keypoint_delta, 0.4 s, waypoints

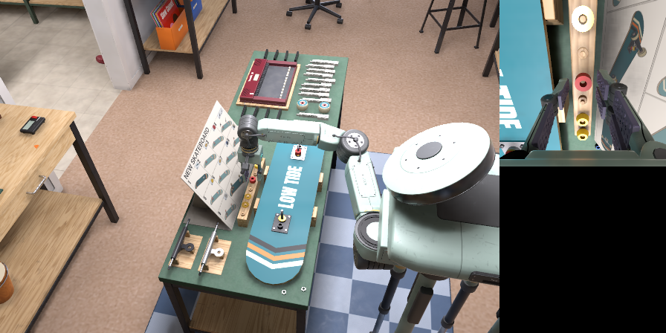R -75 1259 1150, 0 100 0, -97 0 24, 40. Base. Camera 1346, -5 72 69, 100 7 0

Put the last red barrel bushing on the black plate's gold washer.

R500512500500500500500500500 B500500500
